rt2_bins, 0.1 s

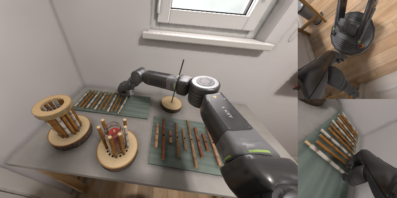R 707 -146 815, 21 -16 -97, 58 81 -1, 6, tips 15 32 124, 16 62 126, 6 44 75, -10 40 66, -22 39 60. L 220 262 639, 16 45 -88, 38 79 48, 96, tips 15 12 123, 21 -106 124, 4 -106 125, -13 -107 122, -28 -104 102. Base. Head -24 32. Camera 159 -36 1271, 67 -35 -65, -40 -91 7

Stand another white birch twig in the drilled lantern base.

0 128 128 126 128 128 128 239 128 128 128 128 128 128 128 128 128 128 128 128 128 128 128 128 128 128 128 128 128 0 128 128 128 128 128 128 128 128 128 128 128 128 128 128 128 128 128 128 128 128
